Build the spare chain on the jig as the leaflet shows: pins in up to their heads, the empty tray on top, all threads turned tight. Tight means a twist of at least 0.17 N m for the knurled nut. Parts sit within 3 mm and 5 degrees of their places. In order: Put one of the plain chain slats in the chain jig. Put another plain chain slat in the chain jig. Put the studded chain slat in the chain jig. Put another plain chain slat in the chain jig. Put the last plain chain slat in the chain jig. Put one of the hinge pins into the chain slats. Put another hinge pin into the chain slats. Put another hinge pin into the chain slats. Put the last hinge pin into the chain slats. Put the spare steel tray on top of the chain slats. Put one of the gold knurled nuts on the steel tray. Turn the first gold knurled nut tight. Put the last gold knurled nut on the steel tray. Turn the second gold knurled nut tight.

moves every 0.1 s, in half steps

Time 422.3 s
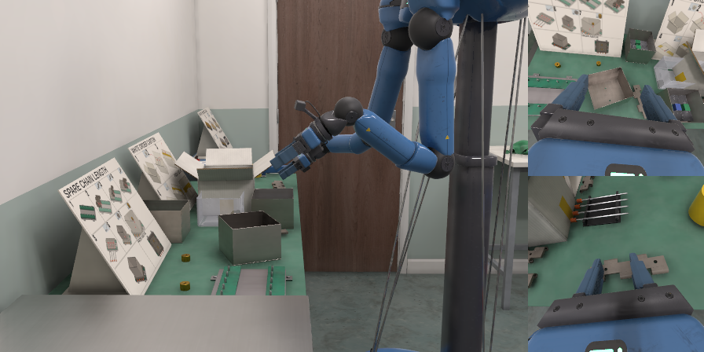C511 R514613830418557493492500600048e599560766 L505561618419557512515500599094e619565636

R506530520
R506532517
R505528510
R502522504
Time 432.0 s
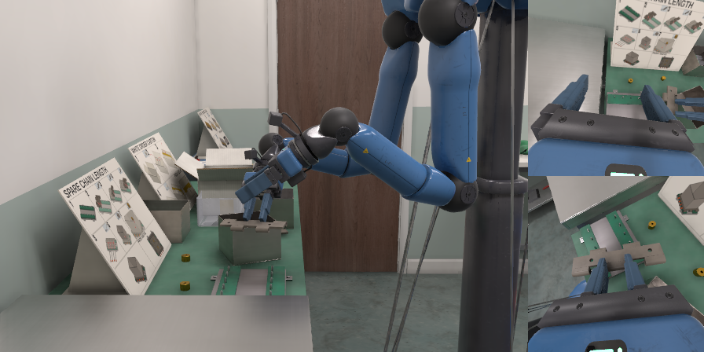C511 R491592580481569430405504530031e579564646 L488561529419557512514500599094e601565546

R495522383487476505500
R493522384487478505500
R493522387487478505500
R495526394489480506500
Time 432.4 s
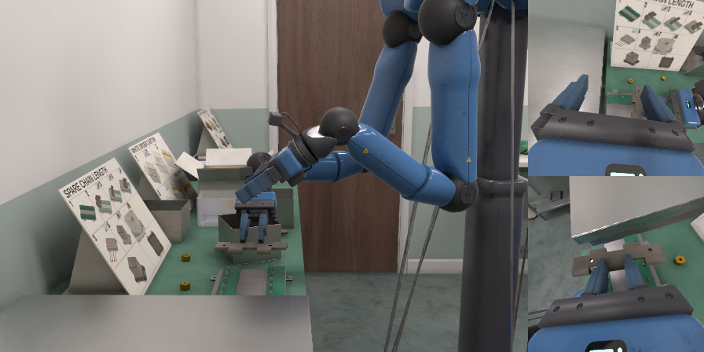C511 R490598554492562422401502512031e568560637 L487561528419558512514500599094e601565546

R494532407489484506500
R495538432490488505500
R496542458494494503500
R497536480497498503500
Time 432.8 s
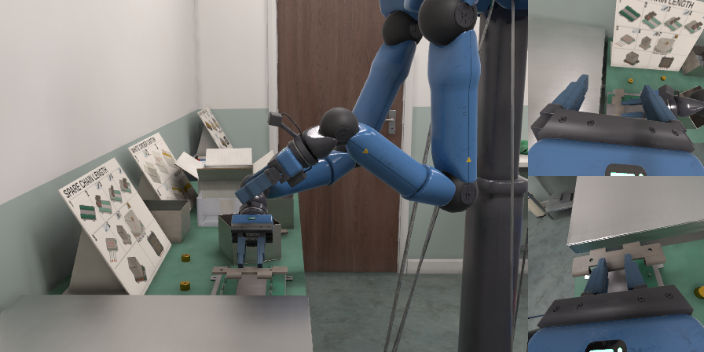C511 R490607540497557418400500504031e559555629 L487561528419558512514500599094e601565546

R498524496
R499512501
hold
hold
hold
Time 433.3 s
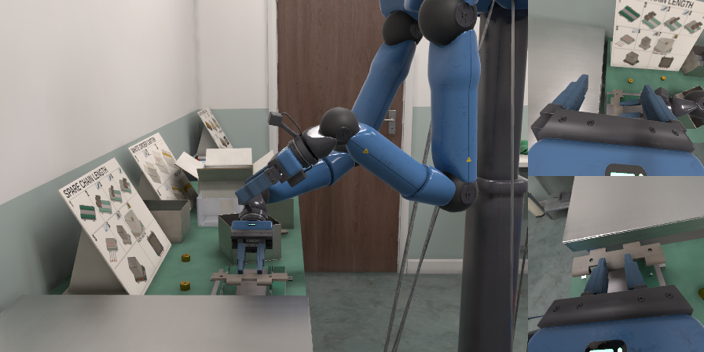C511 R489610540496557418400499504031e558554628 L488561528419557512514500599094e601565546

hold
R500502500
R500506497499500499500
R501510496
